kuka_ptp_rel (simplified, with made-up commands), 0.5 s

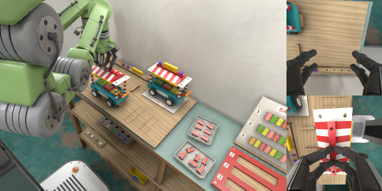R joints -32 -21 92 41 122 145 -28, 428 18 213, 0 0 -100, -100 -4 0, 2, tips 19 -11 144, 18 7 143, -18 6 142, -18 -8 144. L joints 8 -8 73 42 52 -138 -43, 525 259 171, 0 0 -100, -3 100 0, 82, tips 18 49 147, 18 -49 147, -18 -50 146, -18 49 147. Torso joints 800. Base. Camera -24 -585 732, 56 46 -69, 66 -75 4

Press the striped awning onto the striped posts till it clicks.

R: GRIP(30.0)
R: SET_thumb({thumb_x 0.0, thumb_y -2.8, thumb_z 0.4})
R: SET_index({index_x 0.0, index_y 4.1, index_z 1.0})
R: SET_middle({middle_x 0.0, middle_y 1.8, middle_z 1.4})
R: SET_ring({ring_x 0.0, ring_y -2.3, ring_z 1.2})
L: GRIP(83.0)
